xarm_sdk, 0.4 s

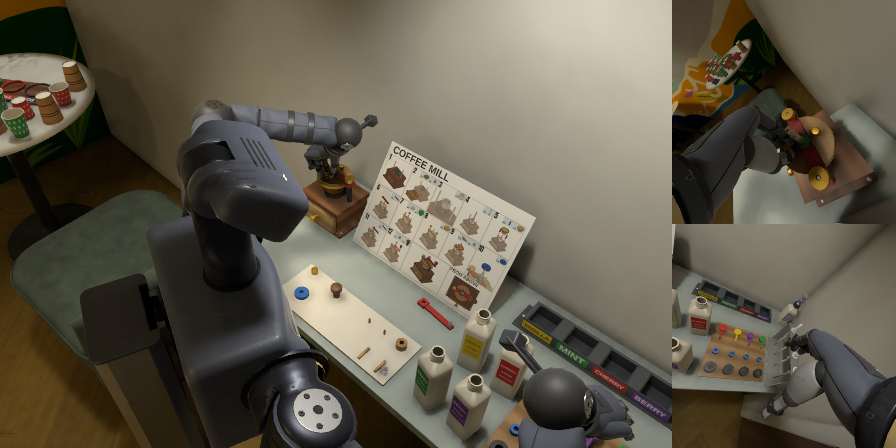R 440 -329 1140, 0 0 -100, 100 0 0, 96, tips 15 -12 123, 21 106 124, 4 106 125, -13 107 122, -28 104 102. L 434 571 966, 5 2 -100, 33 -94 0, 5, tips 15 -36 124, 24 -54 126, 6 -57 125, -11 -43 56, -22 -42 51. Base. Camera -23 -544 1939, 28 66 -70, 91 -41 -1
right.set_servo_cartesian([440.4, -329.4, 1139.8, -180.0, -0.1, 90.0])
right.set_gripper_position(850)
right.move_thumb(14.9, -12.0, 123.1)
right.move_index(21.1, 105.6, 124.2)
right.move_middle(3.9, 106.3, 125.3)
right.move_ring(-12.5, 106.7, 121.6)
right.move_little(-28.1, 104.4, 102.2)
left.set_servo_cartesian([433.8, 571.5, 966.2, -180.0, -3.2, 19.1])
left.set_gripper_position(42)
left.move_thumb(14.7, -35.5, 124.0)
left.move_index(23.6, -54.0, 125.6)
left.move_middle(6.2, -56.6, 125.2)
left.move_ring(-10.5, -42.6, 55.9)
left.move_little(-22.1, -42.1, 50.6)
base.move(0.0, 0.0, 0.0)

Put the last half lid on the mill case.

right.set_servo_cartesian([440.5, -329.2, 1139.9, -180.0, 0.0, 90.0])
left.set_servo_cartesian([432.6, 571.0, 963.0, -180.0, -3.2, 19.1])
left.set_gripper_position(36)
left.move_thumb(14.2, -34.3, 124.1)
left.move_index(23.6, -54.4, 125.7)
left.move_middle(6.2, -57.1, 125.2)
left.move_ring(-10.7, -42.8, 55.7)
left.move_little(-21.5, -41.8, 50.9)
